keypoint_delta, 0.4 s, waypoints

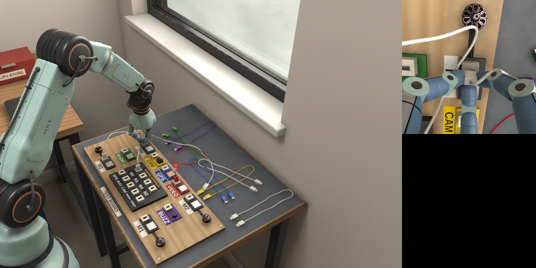R -212 882 1113, -4 99 14, 99 2 14, 6, tips 0 -13 147, 11 10 147, -5 3 143. Base. Camera 934, 0 61 79, 100 0 0

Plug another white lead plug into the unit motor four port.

R487508493529499513516494514t500512494i486489492m507497497 B500500500
